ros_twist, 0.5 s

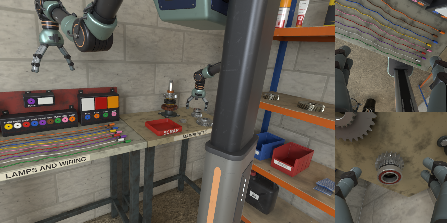R 337 -590 78, 16 -26 -95, 91 41 4, 102, tips 0 -60 146, 12 59 147, -12 59 147. L 606 186 340, 0 0 -100, 0 -100 0, 126, tips 0 75 145, 12 -74 147, -12 -74 147. Base. Camera -284 598 449, 56 -77 -30, -80 -60 6

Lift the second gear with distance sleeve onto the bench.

right_twist: {linear: {x: 0.045, y: 0.162, z: 0.153}, angular: {x: -0.03, y: -0.02, z: 0.65}}
right_gripper: {position: 0.103}
right_thumb: {thumb_x: 0.000, thumb_y: 0.000, thumb_z: 0.000}
right_index: {index_x: 0.000, index_y: 0.000, index_z: 0.000}
right_middle: {middle_x: 0.000, middle_y: 0.000, middle_z: 0.000}
left_twist: {linear: {x: 0.000, y: 0.000, z: 0.000}, angular: {x: 0.00, y: 0.00, z: 0.00}}
left_gripper: {position: 0.126}
left_thumb: {thumb_x: 0.000, thumb_y: 0.000, thumb_z: 0.000}
left_index: {index_x: 0.000, index_y: 0.000, index_z: 0.000}
left_middle: {middle_x: 0.000, middle_y: 0.000, middle_z: 0.000}
cmd_vel: {linear: {x: 0.000, y: 0.000}, angular: {z: 0.000}}
